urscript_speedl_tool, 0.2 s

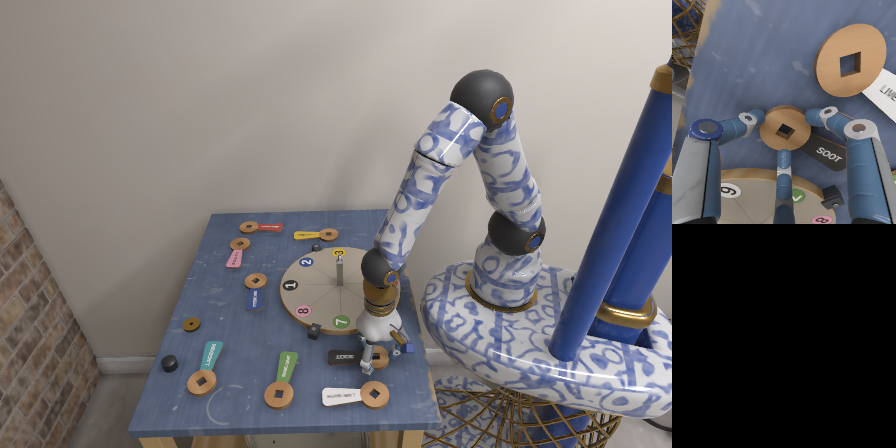R 71 770 595, 0 100 0, -100 0 -4, 51, tips 0 -32 146, 29 18 146, -30 18 146. Base. Camera 784, -1 58 82, 100 2 0

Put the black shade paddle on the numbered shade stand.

speedl(in_tool([-0.020, 0.008, -0.105, 0.00, 0.00, 0.00]), a=5)
rq_move(190)
set_thumb([0.000, 0.000, 0.000])
set_index([0.000, 0.000, 0.000])
set_middle([0.000, 0.000, 0.000])
set_base([0.000, 0.000, 0.00])
